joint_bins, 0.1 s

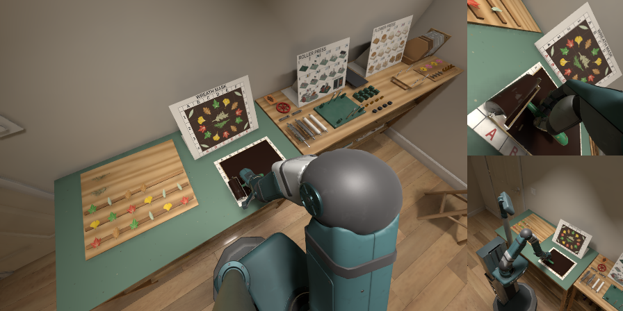R joints -73 34 133 -26 -18, 185 433 49, 19 -1 -98, 4 100 0, 10, tips 16 33 124, 24 58 125, 7 58 125. Torso joints 653. Base. Head 58 60. Camera -25 230 788, 27 42 -87, 85 -53 0

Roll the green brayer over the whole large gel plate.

138 129 124 128 114 0 128 128 128 128 128 128 128 128 128 128 128 128 128 128 128
